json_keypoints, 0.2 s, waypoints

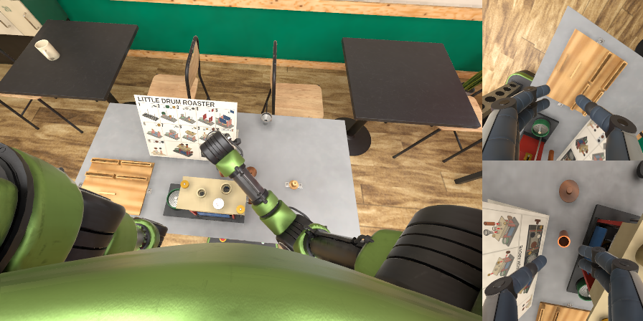R 415 124 165, 0 0 -100, -94 -34 0, 48, tips 0 -33 145, 12 31 146, -12 32 146. L 221 602 235, 0 0 -100, 91 41 0, 38, tips 0 28 145, 12 -27 146, -12 -27 146. Base. Camera 91 8 896, 40 4 -91, 10 -100 0
{"right": {"points": [414.2, 123.9, 285.3, 446.3, 135.1, 165.4, 382.9, 112.1, 165.3], "thumb": [0.0, -33.1, 145.2], "index": [11.5, 31.4, 146.1], "middle": [-11.5, 31.6, 146.3]}, "left": {"points": [221.1, 601.7, 354.6, 247.1, 613.6, 234.6, 194.2, 589.8, 234.7], "thumb": [0.0, 28.3, 145.1], "index": [11.5, -27.1, 146.4], "middle": [-11.5, -26.5, 146.4]}, "base": [0.0, 0.0, 0.000]}

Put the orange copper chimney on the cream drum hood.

{"right": {"points": [413.3, 124.7, 265.6, 441.7, 134.6, 145.7, 385.6, 114.2, 145.6], "thumb": [0.0, -27.1, 144.2], "index": [11.5, 27.4, 146.1], "middle": [-11.5, 27.6, 146.3]}, "left": {"points": [221.2, 601.7, 354.2, 247.3, 613.7, 234.2, 194.3, 589.8, 234.3], "thumb": [0.0, 28.2, 145.4], "index": [11.5, -27.2, 146.3], "middle": [-11.5, -26.6, 146.4]}, "base": [0.1, 0.1, 0.000]}
